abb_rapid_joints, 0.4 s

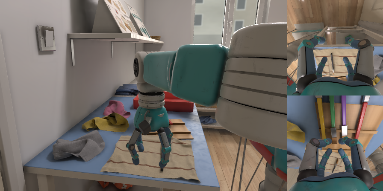R joints 86 62 -72 106 97 -85 -86, 469 -216 86, -1 6 -100, -84 54 4, 28, tips 0 -21 123, 21 0 123, 0 21 123, -21 0 123. L joints 94 62 -76 111 -80 87 110, 443 208 111, -1 1 -100, 74 67 0, 70, tips 0 42 123, 41 0 123, 0 -42 123, -41 0 123. Torso joints 297. Base. Camera 405 646 371, 12 -96 -24, -99 -13 0
T_ROB_R: MoveAbsJ [86.3,62.1,-71.9,105.6,97.1,-84.7,-85.9], vmax, fine, tool0;
T_ROB_R: g_MoveTo 28.1;
T_ROB_R: Set_thumb [0.0,-20.9,123.0];
T_ROB_R: Set_index [20.7,0.0,123.3];
T_ROB_R: Set_middle [0.0,20.7,122.9];
T_ROB_R: Set_ring [-20.9,0.0,122.9];
T_ROB_L: MoveAbsJ [93.6,62.4,-75.8,110.9,-80.2,87.2,110.2], vmax, fine, tool0;
T_ROB_L: g_MoveTo 70.0;
T_ROB_L: Set_thumb [0.0,41.9,123.1];
T_ROB_L: Set_index [41.5,0.0,123.1];
T_ROB_L: Set_middle [0.0,-41.5,123.1];
T_ROB_L: Set_ring [-41.5,0.0,123.2];
Set_torso [297.5];
Set_base [0.0,0.0,0.0];

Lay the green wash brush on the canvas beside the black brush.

T_ROB_R: MoveAbsJ [80.8,66.5,-73.2,101.5,96.5,-79.6,-98.0], vmax, fine, tool0;
T_ROB_R: g_MoveTo 26.5;
T_ROB_R: Set_thumb [0.0,-20.2,122.7];
T_ROB_R: Set_index [19.5,0.0,123.2];
T_ROB_R: Set_middle [0.0,19.6,122.9];
T_ROB_R: Set_ring [-20.6,0.0,122.9];
T_ROB_L: MoveAbsJ [93.7,62.5,-75.7,110.9,-80.1,87.3,110.2], vmax, fine, tool0;
T_ROB_L: g_MoveTo 70.6;
T_ROB_L: Set_thumb [0.0,42.1,123.1];
T_ROB_L: Set_index [41.9,0.0,123.1];
T_ROB_L: Set_middle [0.0,-41.9,123.1];
T_ROB_L: Set_ring [-41.8,0.0,123.3];
Set_torso [296.4];
Set_base [0.1,0.0,0.0];
